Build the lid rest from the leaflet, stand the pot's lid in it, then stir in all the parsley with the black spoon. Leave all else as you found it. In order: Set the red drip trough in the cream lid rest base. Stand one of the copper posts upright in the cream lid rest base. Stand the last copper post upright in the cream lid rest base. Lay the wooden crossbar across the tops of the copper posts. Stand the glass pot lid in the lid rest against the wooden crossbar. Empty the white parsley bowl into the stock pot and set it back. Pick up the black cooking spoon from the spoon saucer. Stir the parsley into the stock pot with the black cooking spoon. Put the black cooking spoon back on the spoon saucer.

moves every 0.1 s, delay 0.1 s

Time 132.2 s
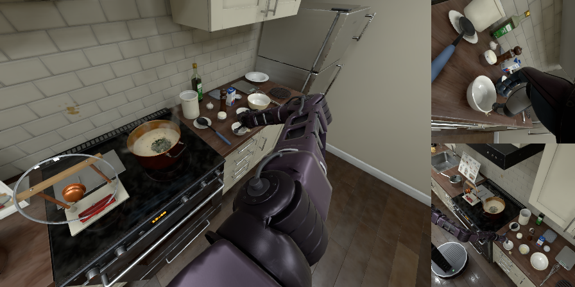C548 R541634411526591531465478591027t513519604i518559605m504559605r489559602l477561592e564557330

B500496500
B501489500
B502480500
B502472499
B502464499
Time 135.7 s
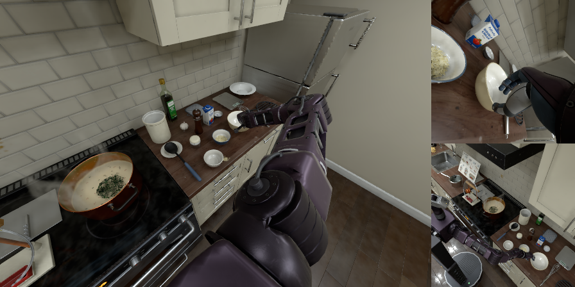C548 R541634411526591531465478591027t513519604i518559605m504559605r489559602l477561592e564557330

hold
hold
hold
hold
hold
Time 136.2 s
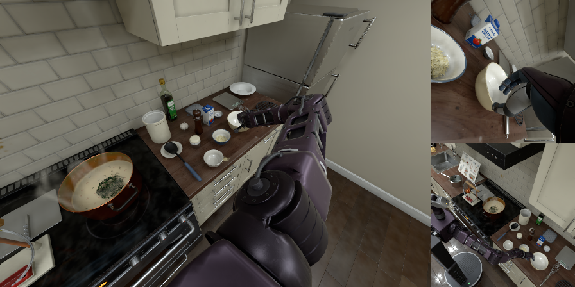C548 R541634411526591531465478591027t513519604i518559605m504559605r489559602l477561592e564557330

hold
hold
hold
hold
hold
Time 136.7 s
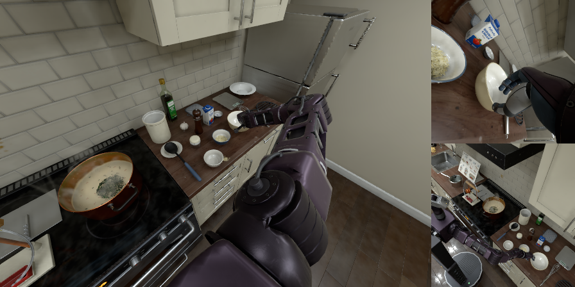C548 R541634411526591531465478591027t513519604i518559605m504559605r489559602l477561592e564557330

hold
hold
hold
hold
hold
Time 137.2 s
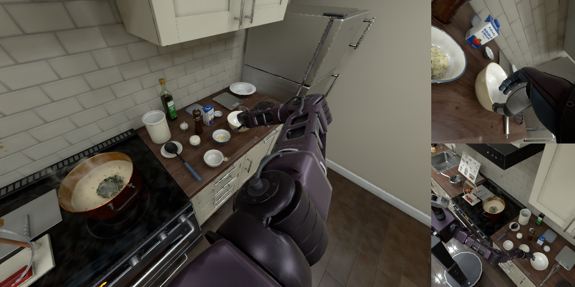C548 R541634411526591531465478591027t513519604i518559605m504559605r489559602l477561592e564557329

hold
hold
hold
hold
hold
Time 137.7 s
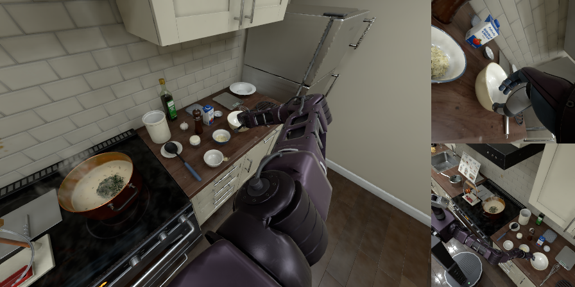C548 R541634411526591531465478591027t513519604i518559605m504559605r489559602l477561592e564557329

hold
hold
hold
hold
hold
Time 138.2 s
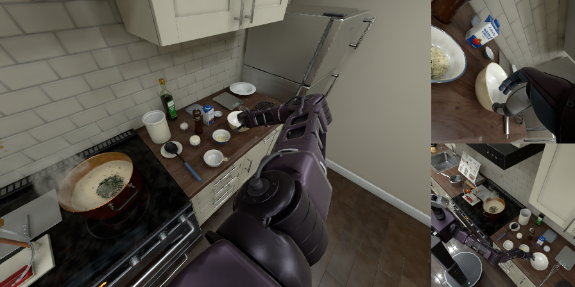C548 R541634411526591531465478591027t513519604i518559605m504559605r489559602l477561592e564557329

hold
hold
hold
R498499498500499500500t500498500i500502500m500502500r500502501l500502500
R494500494499495499500t500496500i500504500m500505500r500505501l500504500
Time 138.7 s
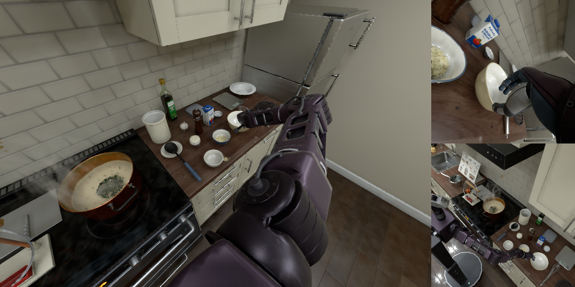C548 R541634411526591531465478591027t513519604i518559605m504559605r489559602l477561592e564557329

R489501490498491499500
R483501485498486499500
R478502481497482498500
R476502479497480498500
R476502480496480498500
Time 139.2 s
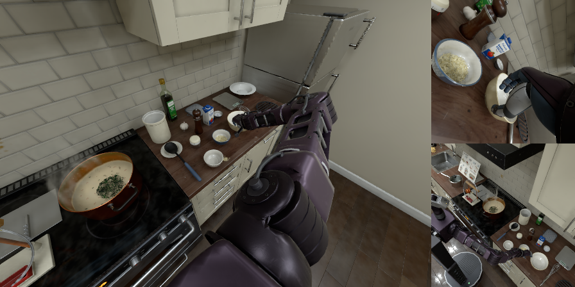C548 R532635404520592533443483580036t513515604i518563605m504564605r489564603l477565592e566555328

R477502480496480498500
R477503480496481498500
R476503480497480498500
R476503481497481498500
R480502483497484499500
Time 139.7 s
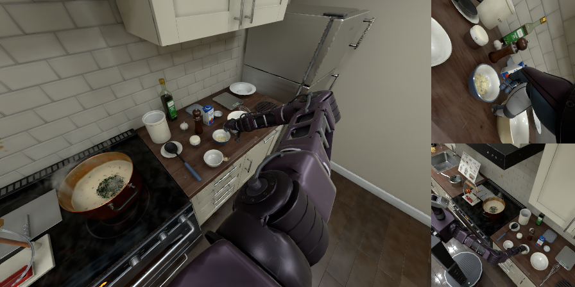C548 R521637395513593533420489559036t513515604i518563605m504564605r489564603l477565592e566554328

R483502485497486499500
R486501487498487499500
R486501488498488498500
R486501488497488498500e497503502
R485502487497487498500
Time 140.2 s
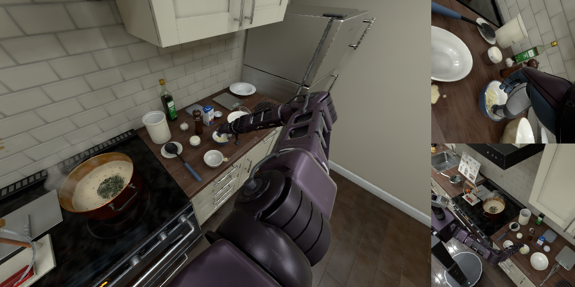C548 R513640389507594532408494539036t513515604i518563605m504564605r489564603l477565592e565556329

R481502483496484499500
R478498481497482499500
R475501479497480498500
R474502479497480498500
R474502480496480498500
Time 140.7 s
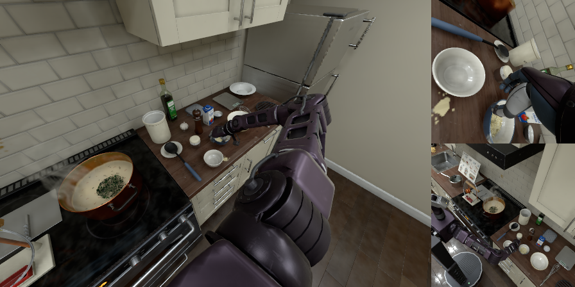C548 R504639381502596528401498513036t513515604i518563605m504564605r489564603l477565592e564557330

R475502480496480498500
R476502481496480498500
R475502480497480498500
R475502480497480498500
R476502480496481498500
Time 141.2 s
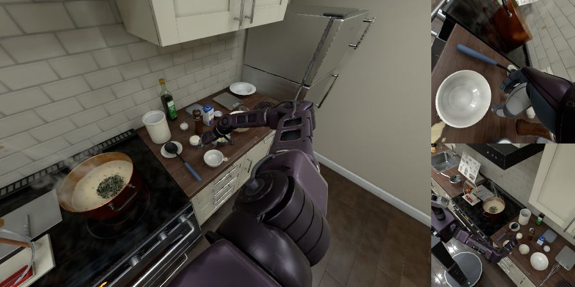C548 R491641371496598522402501478036t513515604i518563605m504564605r489564603l477565592e559563332

R476502481496480498500
R476503481497480498500
R476502481497480498500
R476502480497481498500
R477502482497482498500
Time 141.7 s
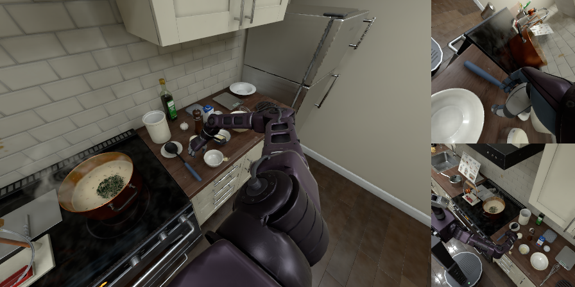C548 R478642361493599513418502443036t513515604i518563605m504564605r489564603l477565592e547571335

R480502483497484498500
R484502486497487498500
R488501489498490499500
R492500493499493499500
R496499496
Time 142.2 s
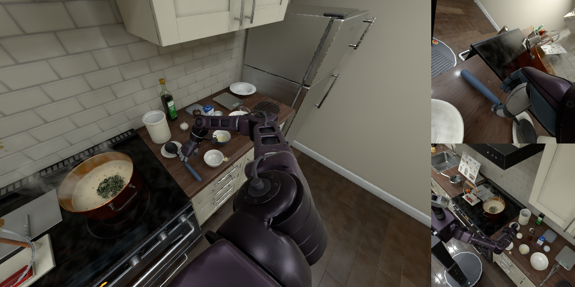C548 R471643355493600507432501426036t513515604i518563605m504564605r489564603l477565592e538576336

hold
hold
R500500499
hold
hold
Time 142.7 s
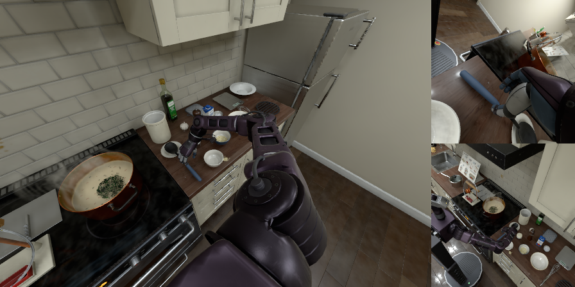C548 R470643355494600507433501426036t513515604i518563605m504564605r489564603l477565592e538576337

hold
hold
R497511495
R494523492
R494529492
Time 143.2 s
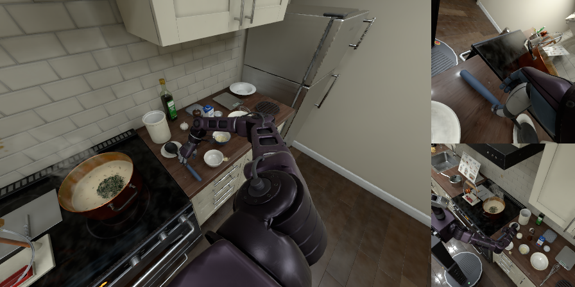C548 R470646354494600507433501426036t513515604i518563605m504564605r489564603l477565592e537577336

R496526495
R498520497
R499513498
hold
hold
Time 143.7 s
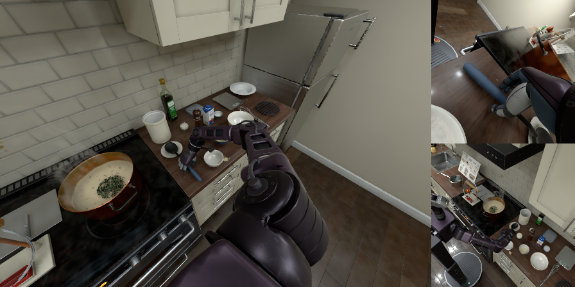C548 R468657352494600507433501426036t513515604i518563605m504564605r489564603l477565592e533583334

hold
hold
hold
hold
Rt500505500i500496500m500496500r500494500l500497500
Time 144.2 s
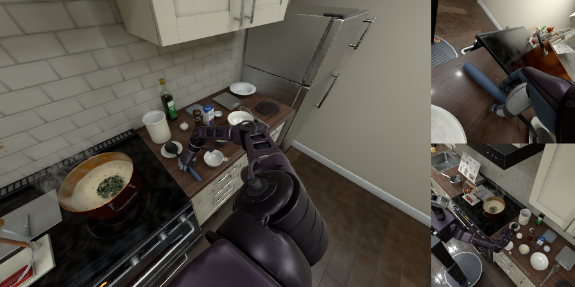C548 R468656352494600507433501426036t513515604i518563605m504564605r489564603l477565592e533584334

hold
Ri500496500m500496500r500494500
Rt500504500i500496500m500496500r500494500l500497500
Ri500496500m500496500r500494500l500497500
Rt500503500i500496500m500496500r500494500l500496500
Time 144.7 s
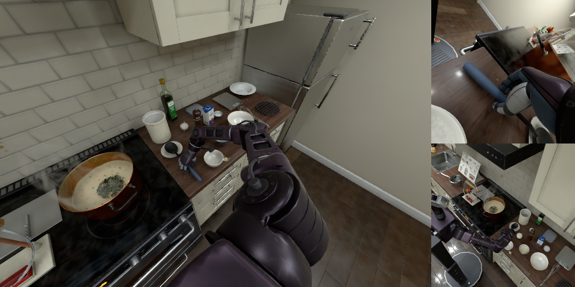C548 R468656352494600507433501426024t513521604i518557605m504558605r489555603l477561592e533584334

Rt500503500i500496500m500496500r500494499l500496500
Rt500503500i500496500m500496500r500494499l500496500
Rt500503500i500496500m500496500r500494500l500495500
Rt500501500i500496500m500496500r501495500l500494500
Rt500499500i500501500m500496500r501500500l500494500
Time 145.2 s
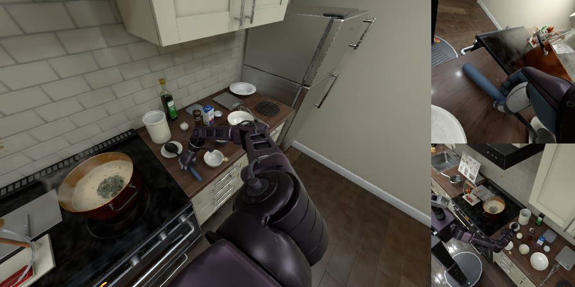C548 R468656352494600507433501426016t513523605i518552605m504552605r489548603l477554592e533584335

R500500499i500501500m500496500l500494500
Rm500496500l500494499
Rt500505499i500498500m499500500r500499500l500498499
Rt501514497i500494499m500499499r500498499
Rt502522493i499490497m500497498r500497499l500501500
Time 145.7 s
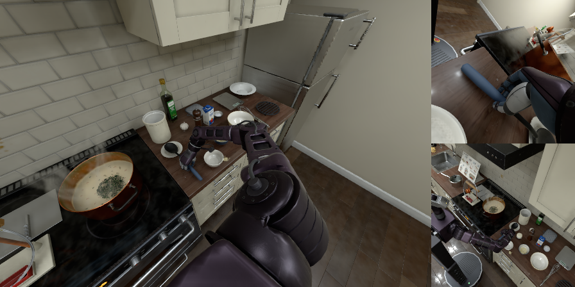C548 R468656352494600507433501426016t513523604i518552605m503550605r490548602l477547591e533584335

R499496499t502522492i499489496m501494497r500496498
R499488499t502522492i499488495m500492496l500499500
R500476499499501500500t501520493i500487496m500492497
R500465499498502501500i500487495
R500455499497505501500t501521492r500498500
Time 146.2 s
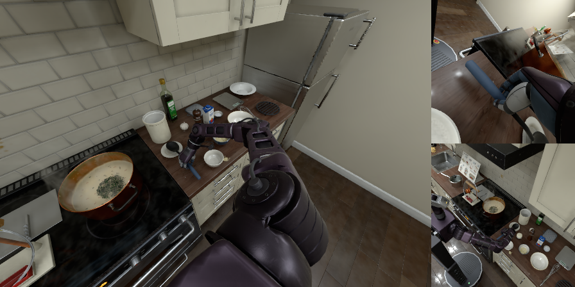C548 R468648352493600506432500427013t513525604i518552605m503550605r489547601l477547591e536580335

R500447500495507501500
R500443500493508501500
R499441500492509502500
R496443498491511502500t500521492r501497499
R489445496489513503500e506482503
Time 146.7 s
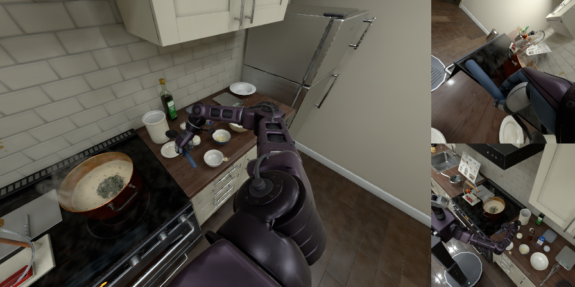C548 R467621352491599496422490439013t513526604i517552605m503550605r489547602l477547591e543569337

R479451493488514503500e498487504
R470459490487515503500
R464466488487515503500
R462467487487515503500
R462467487487515503500
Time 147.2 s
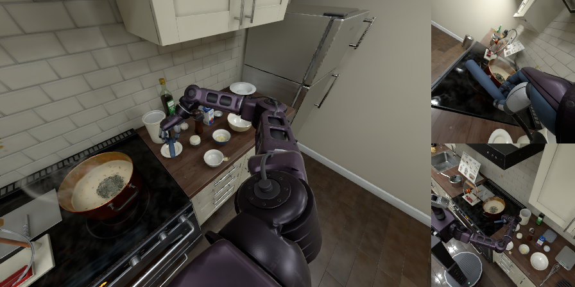C548 R455601348484596479411476461013t513525604i517552605m503550605r490547602l477547591e541565339

R463468487487515503500
R463468487487516503500
R463469487487516503500
R463468486487516504500t499521492m501492496
R463468486487516504500e483492503
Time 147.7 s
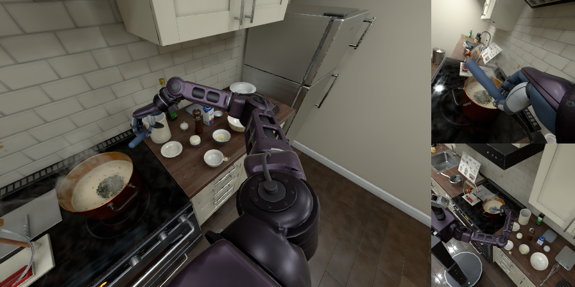C548 R433583341469588463406466497012t513525604i517552605m503550605r490547602l477547591e530564341

R464469486487515503500
R463472486487515503500
R463478486487516503500
R464485486488516503500
R466492487488516503500
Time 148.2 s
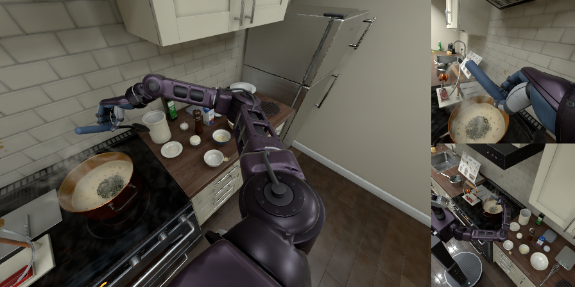C548 R414571335454576455411464529012t513525604i517551605m503549605r490547602l477547591e520561342

R466496486487516503500
R465498486487516503500
R464499485487516503500
R465499485487516503500
R465499485486516503500
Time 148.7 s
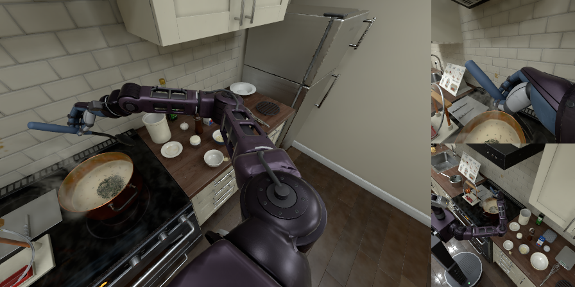C548 R398570330439565454423469556012t513525604i517551605m503549605r490547602l477547591e510561341

R465499486487516504500
R466499487487516504500
R465499486487516503500e463519481
R465499486487516503500e462516478
R467506486488516503500e464518475
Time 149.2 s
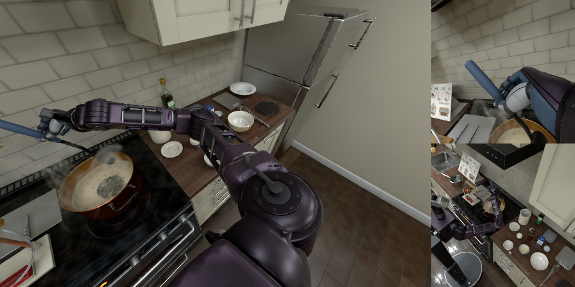C548 R380569323424550458443481580013t513525604i517551605m503549605r490547602l477547591e492570334

R471519487488515502500t498521493
R479535491491511502500
R491548496
R501552499499502500500
R504547500t499522492i500489497e508524491
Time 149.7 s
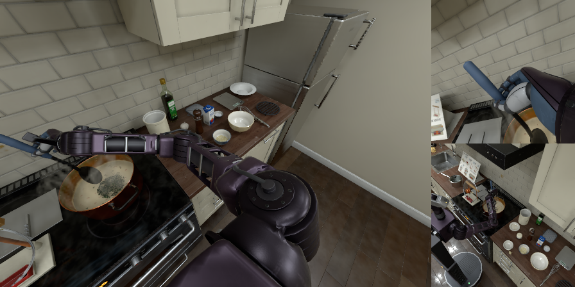C548 R369586320416542466459492591013t512525605i517551605m503549605r490547602l477547591e481586321

R503538499e506517493
R502528498
R501517498
R501507498
hold
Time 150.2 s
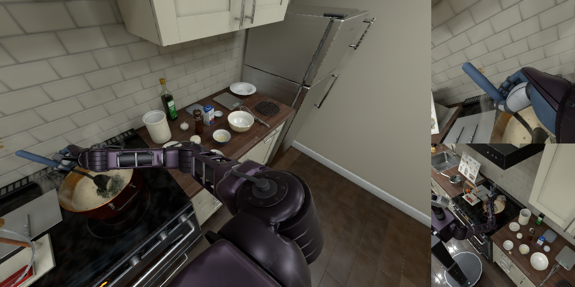C548 R370599320416542466459492591013t512525605i518551605m503549605r490547602l477547591e483592319

hold
hold
Rt500522492i499489496
hold
hold
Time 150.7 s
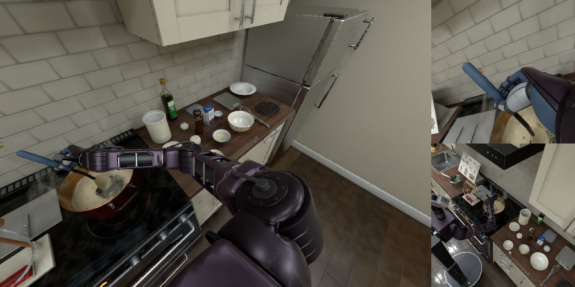C548 R370599320416542466459492591013t512525605i518551605m503549605r490547602l477547591e483592319

R501499498
hold
hold
hold
hold
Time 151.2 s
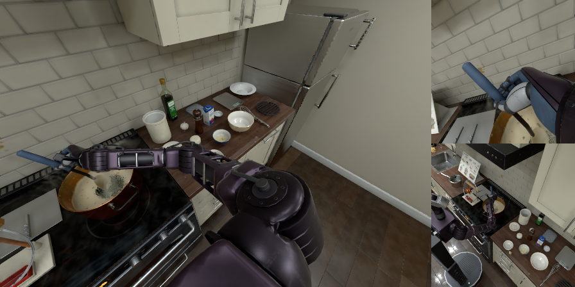C548 R370599320416542466459492591013t512525605i518551605m503549605r490547602l477547591e483592319

hold
Rt501522492
hold
hold
hold
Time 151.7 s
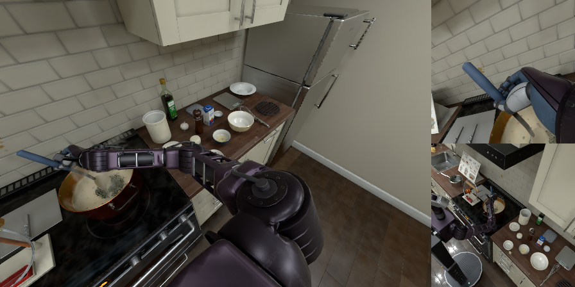C548 R370599320416542466459492591013t512525605i518551605m503549605r490547602l477547591e483592319

hold
hold
hold
hold
hold
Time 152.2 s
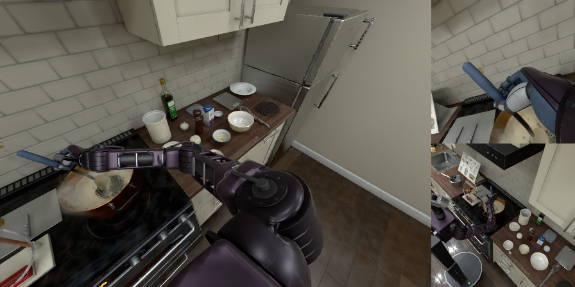C548 R370599320416542466459492591013t512525605i518551605m503549605r490547602l477547591e483592319

hold
hold
hold
hold
hold
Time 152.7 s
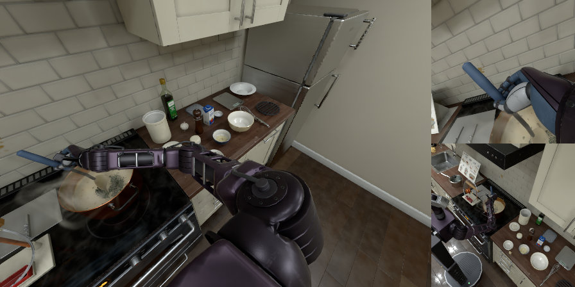C548 R370599320416542466459492591013t512525605i518551605m503549605r490547602l477547591e483592319

hold
hold
hold
hold
Rt502522492m501491496r500498499
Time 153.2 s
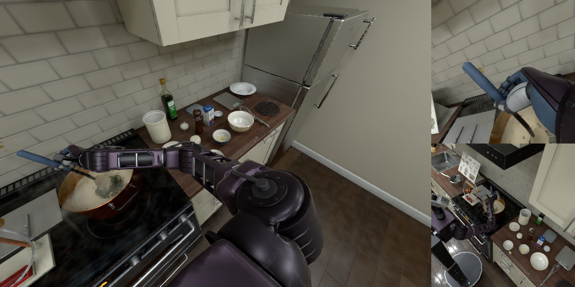C548 R370599320416542466459492591013t512525605i518551605m503549605r490547602l477547591e483592319

hold
hold
hold
hold
hold
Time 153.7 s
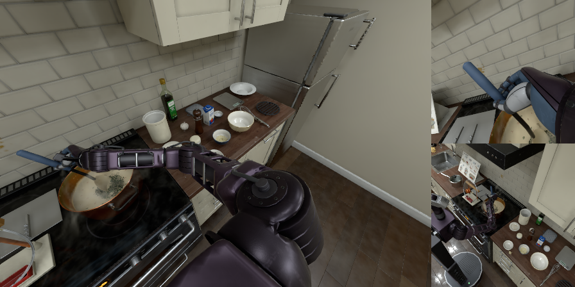C548 R370599320416542466459492591013t513525605i518551605m504549605r490547602l477547591e483592319

hold
hold
hold
hold
hold
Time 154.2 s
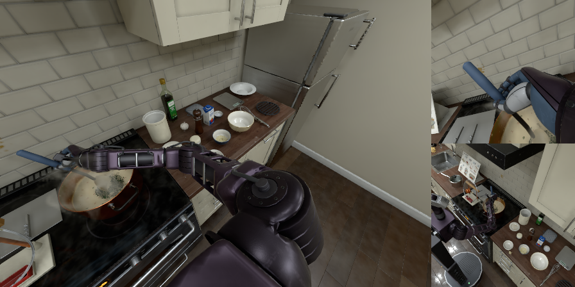C548 R370599320416542466459492591013t513525605i518551605m504549605r490547602l477547591e483592319

hold
hold
hold
hold
hold
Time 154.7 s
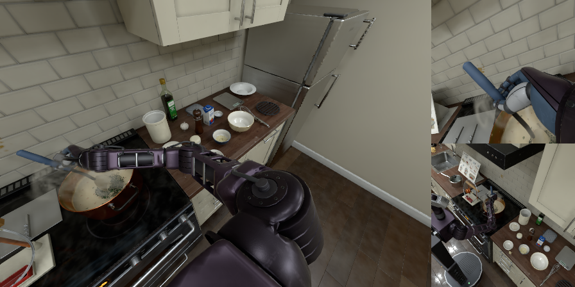C548 R370599320416542466459492591013t513525605i518551605m504549605r490547602l477547591e483592319

hold
hold
hold
hold
hold
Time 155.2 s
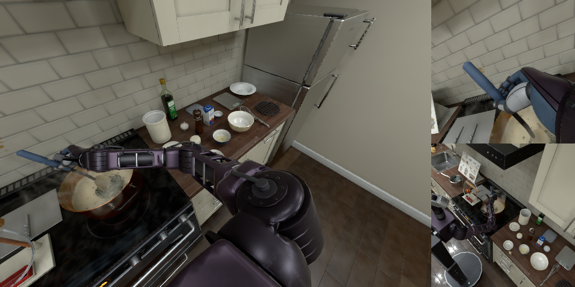C548 R370599320416542466459492591013t513525605i518551605m504549605r490547602l477547591e483592319

hold
hold
hold
hold
hold
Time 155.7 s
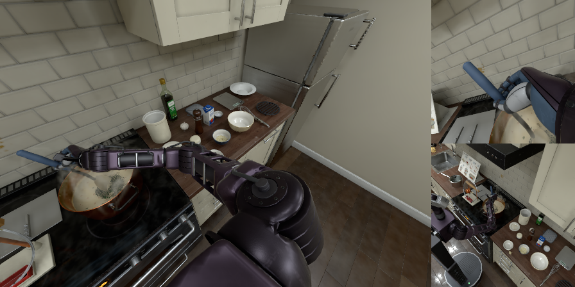C548 R370599320416542466459492591013t513525605i518551605m504549605r490547602l477547591e483592319

hold
hold
hold
hold
hold
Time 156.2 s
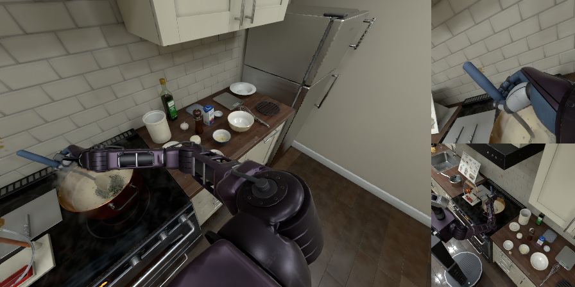C548 R370599320416542466459492591013t513525605i518551605m504549605r490547602l477547591e483592319

hold
hold
hold
hold
Rt500522491i499488495m500492495r500499500
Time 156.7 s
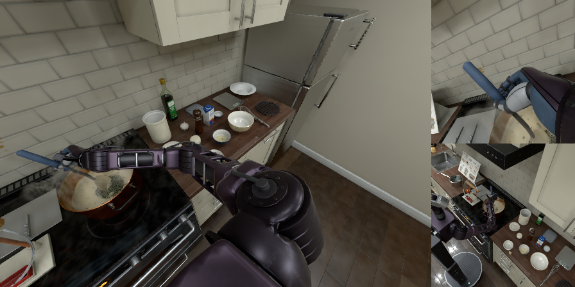C548 R370599320416542466459492591013t513525605i518551605m504549605r490547602l477547591e483592319

hold
hold
hold
hold
hold
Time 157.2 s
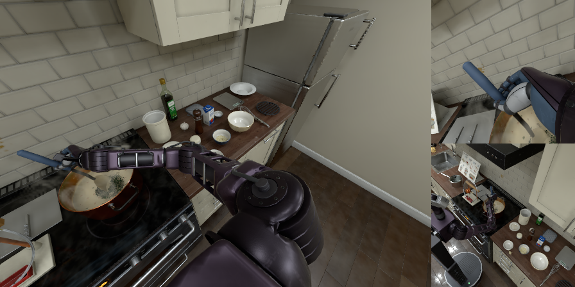C548 R370599320416542466459492591013t512525604i518550605m503549605r489547602l477547591e483592319

hold
hold
hold
hold
hold
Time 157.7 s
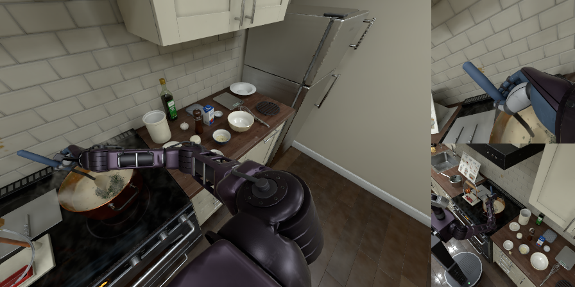C548 R370599320416542466459492591013t512525604i518550605m503549605r489547602l477547591e483592319

hold
hold
hold
hold
R501506509503499500500
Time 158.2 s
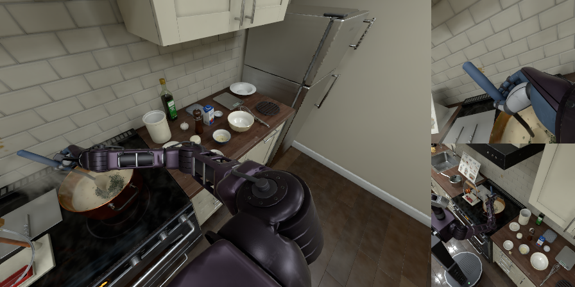C548 R370599320416542466459492591013t512525604i518550605m503549605r489547602l477547591e483592319

R499511519504499499500
R486511523503499499500
R473507516
R468505495
R472504474
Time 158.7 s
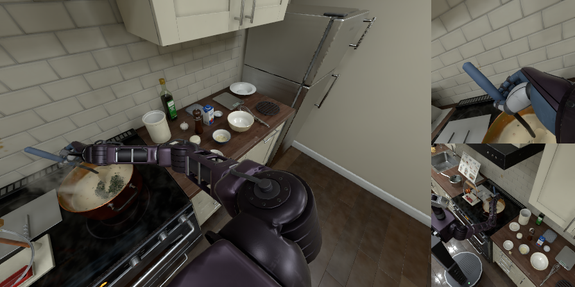C548 R362604327417544466458489590013t512525604i518550605m503549605r489547602l477547591e475587315

R485502460e486508479
R502501457e501516487
R520499463e517522498
R533498472e528524506
R541499488t501522492r501497499e536520515
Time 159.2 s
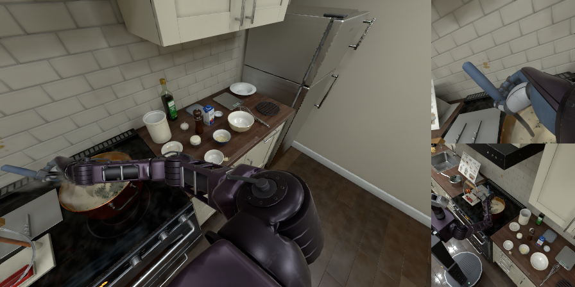C548 R363605311417545467458489590013t512525604i518550605m503549605r489547602l477547591e474593310

R543500504e539513521
R536500522e536503524
R525500534e527494523
R507499542e512485519
R489500542e494481512
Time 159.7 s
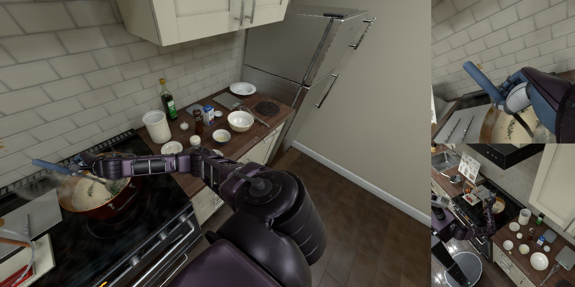C548 R379605319417544467458489590013t513525604i518550605m503549604r490547602l477547591e491598319

R471500535e475477502
R460500523e460476491
R452498505e451477478
R450498485e447480466
R459498464e458491462
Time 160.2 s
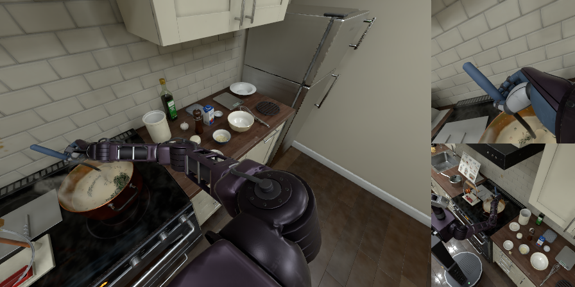C548 R360605330417544466458489590013t513524604i518550605m503549604r490547602l477547591e472585314

R473499450e474504466
R494500444e495520478
R512500446e512529489
R533499457e529534502
R548499470e540533512
